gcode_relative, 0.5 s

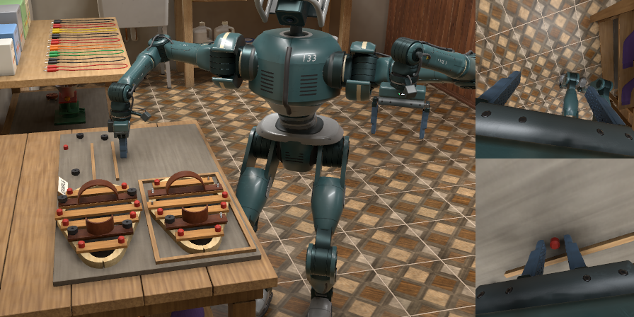R 198 -537 30, 0 -1 -100, 93 37 0, 32. L 380 342 274, 0 0 -100, 0 -100 0, 110. Base. Camera 1920 356 855, -88 -25 -41, -28 96 0

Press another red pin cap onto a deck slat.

T1 G91 G1 X0.0 Y0.1 Z-0.3 A0.0 B0.0 C0.2 S0.0
